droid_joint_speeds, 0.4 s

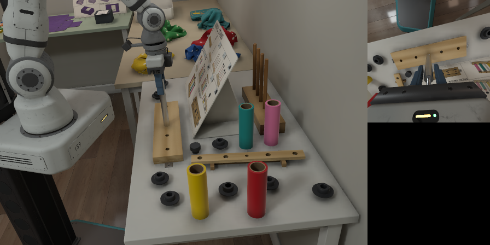R joints -36 12 136 0 32 23, 344 205 166, 0 0 -100, -22 97 0, 28. Torso joints 531. Camera 734 -673 623, -30 80 -53, 95 29 -9

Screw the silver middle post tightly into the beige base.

[-0.02, 0.00, -0.01, -0.02, 0.02, -2.01, 0.75, 0.000]
